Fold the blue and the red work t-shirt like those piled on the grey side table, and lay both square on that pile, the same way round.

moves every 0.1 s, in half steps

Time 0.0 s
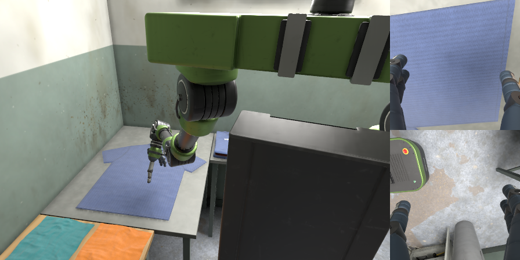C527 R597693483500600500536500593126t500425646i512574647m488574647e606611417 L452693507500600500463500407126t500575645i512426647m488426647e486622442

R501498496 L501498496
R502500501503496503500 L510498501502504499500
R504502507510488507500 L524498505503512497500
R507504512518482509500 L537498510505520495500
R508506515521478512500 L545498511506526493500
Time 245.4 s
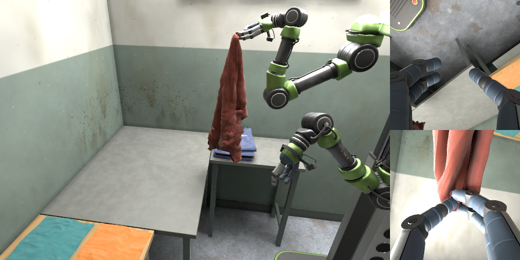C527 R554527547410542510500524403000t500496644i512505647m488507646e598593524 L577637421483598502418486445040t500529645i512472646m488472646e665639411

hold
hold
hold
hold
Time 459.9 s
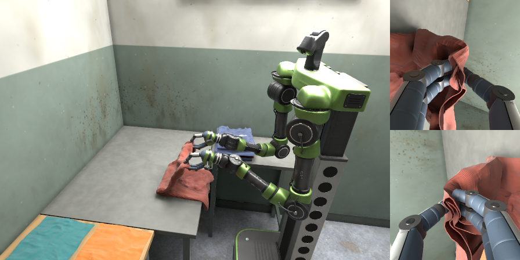C527 R499681557409541512540591495000t500492645i512505647m488505647e635696572 L493681505409540512460408505001t500512645i512494647m488495647e618696451

R572558489501500511500 L571556491501500511500
R571558491501500511500 L571558491501500511500
R569558490501498513500 L569558490501500511500
R567558490501498511500 L569560492501500511500
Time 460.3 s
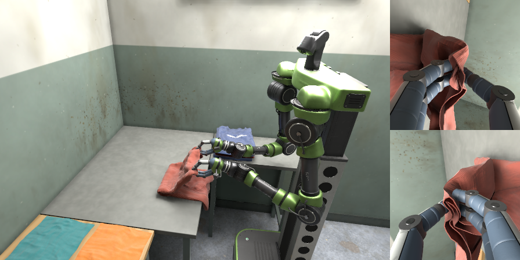C527 R510691555407536512535593495000t500492645i512505647m488505647e647693577 L504690504407535512465406504001t500512645i512494647m488495647e627693442

R565560491501498511500 L566562494501502511500
R563562491501500511500 L562564493501502511500
R560564492501500511500 L558564493501500511500
R556564493501500511500 L554564492501500511500
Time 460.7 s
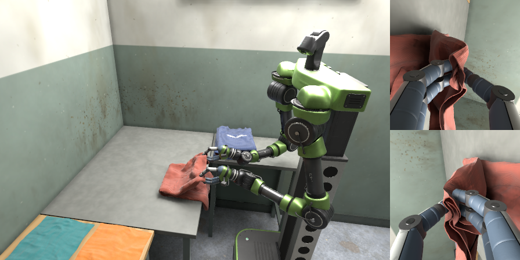C527 R519700554405530512530595496000t500492645i512505647m488505647e654690583 L514700503405530513471405504001t500512645i512494647m488495647e631691434

R552564494501500511500 L552564494502500509500
R545564494502500509500 L545564494502500509500
R541562495502500509500 L541564495502500509500
R537560496502500509500 L537562496500500508500
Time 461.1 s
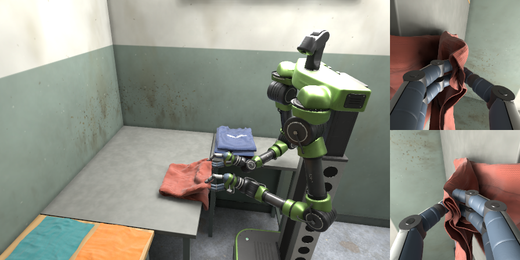C527 R526710553404525512525597497000t500492645i512505647m488505647e655689587 L521710502404525513475403503001t500512645i512494647m488495647e631689430

R532560497502500509500 L532560497500500508500
R530558498500500506500 L528558497500500506500
R526556497500500506500 L526556497502500507500
R523552498500500506500 L523552498502500507500
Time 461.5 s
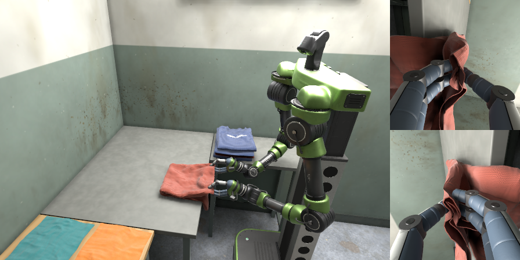C527 R531719553403521512521598497000t500492645i512505647m488505647e653689589 L525719501403521513479402502001t500512645i512494647m488495647e628690429

R519550497500500506500 L519550497500500506500
R517546499500500506500 L517546499500500506500
R515542498501500504500 L513540497
R511530499 L511528499
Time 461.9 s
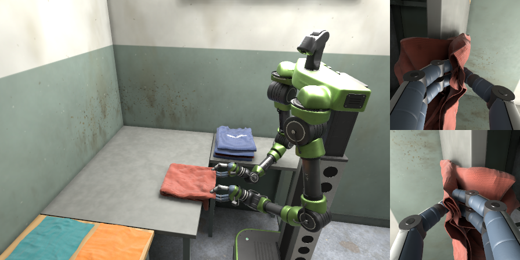C527 R533726552402518513518598498000t500492645i512505647m488505647e651690589 L528726501402518513482402502001t500512645i512494647m488495647e625691430

hold
hold
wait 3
L500500500
L500500500499500502500
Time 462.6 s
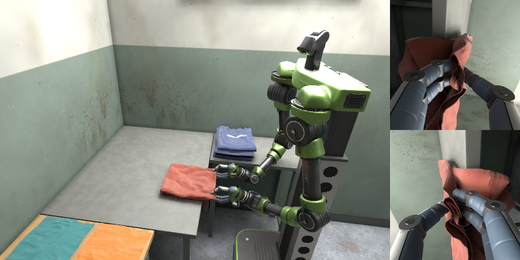C527 R534728552402518513518598498000t500492645i512505647m488505647e650690589 L528727501402518513482402502001t500512645i512494647m488495647e625691430

hold
R500498500499500502500
hold
hold
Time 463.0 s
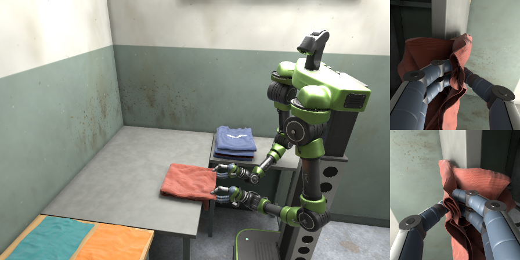C527 R534728552402517513517598498000t500492645i512505647m488505647e650690589 L528727501402517513483401502001t500512645i512494647m488495647e625691430

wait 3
Rt500526485i500481490m500478489 Lt500473486i500520489m500520490
Rt500496503i500511504m500509503 Lt500502503i500491503m500490504
Rt500452506i500543506m500544506 Lt500541506i500451505m500457506
Rt500438501i500564501m500565500 Lt500562500i500443502m500436500
Rt500444497i500556497m500557497 Lt500558495i500450498m500443496
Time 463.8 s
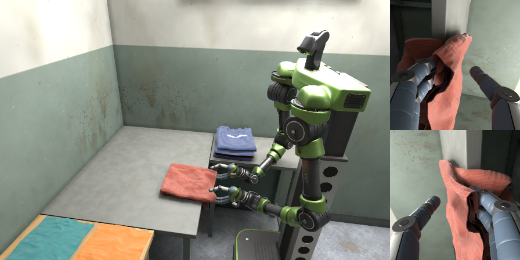C527 R534728552402517513517598498066t500456653i512539654m488539654e650690589 L528727501402517513483401502067t500544652i512458654m488461654e625691430

Rt500468493i500535493m500535492 Lt500532493i500467493m500464493
Rt500487496m500515495 Lt500511496m500485495
Lt500502499i500491497m500495498
R502500501
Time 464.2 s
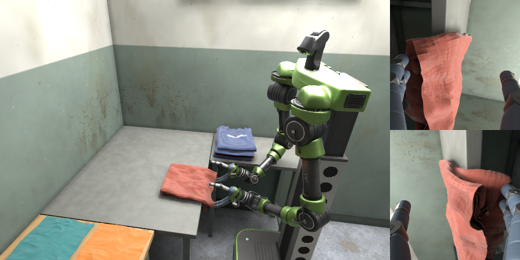C527 R534728552402517513517598498126t500425646i512573647m488573647e650690589 L528727501402517513483401502126t500575645i512427647m488426647e625691430

R502502499 L502502499
R502506499 L502504499
R502508499 L504506499
R502508499 L504506501
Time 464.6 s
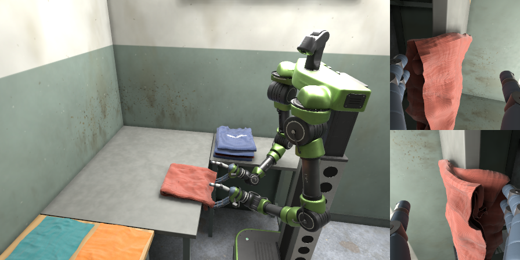C527 R534728552402517513517599498126t500425646i512574647m488574647e649690589 L528728501402517513483401502126t500575645i512426647m488426647e624691430

R504508501 L504508501
R504508501 L502508501
R504508501 L502508499
R504506499 L502506499
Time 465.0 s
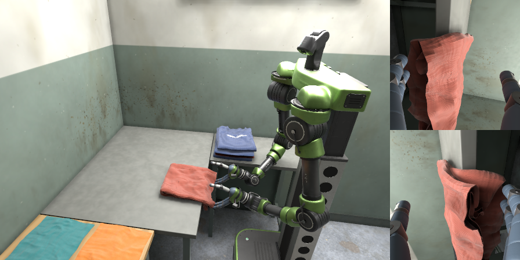C527 R534730552402517513517598498126t500425646i512574647m488574647e649690589 L529729501402517513483401502126t500575645i512426647m488426647e624691431

R502506499 L502506499
R502506499 L502506501
R502508501 L504508501
R504510501 L504508501
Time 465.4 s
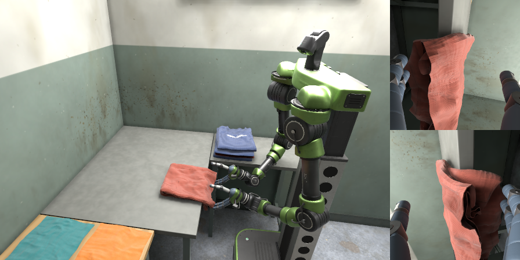C527 R535731552402517513517599497126t500425646i512574647m488574647e648691589 L529730501402517513483401502126t500575645i512426647m488426647e624691431

R504510501 L504510499
R504510499 L502510499
R502508499 L502510499
R502508499 L502508499
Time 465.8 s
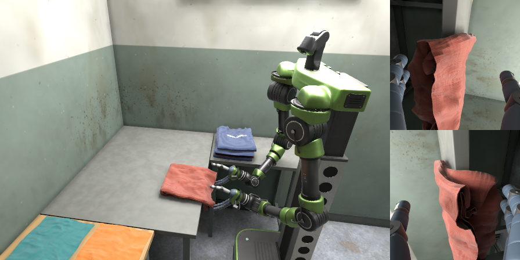C527 R535732552402517513517598498126t500425646i512574647m488574647e648691589 L529732500402517513483401502126t500575645i512426647m488426647e623692431

R502508499 L502508499
R502508501 L504508501
R502508501 L504508501
R502508501 L504510501
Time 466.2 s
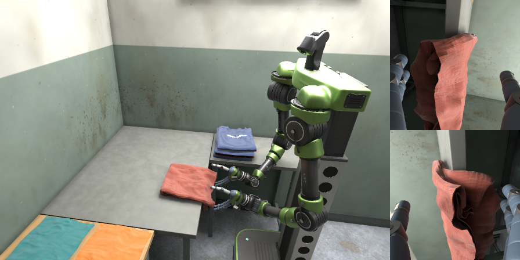C527 R535734552402517513517598498126t500425646i512574647m488574647e647691589 L530733501402517513483401502126t500575645i512426647m488426647e622692432

R502508499 L502510499
R502510499 L502510499
R504510499 L502508499
R504510499 L502508501
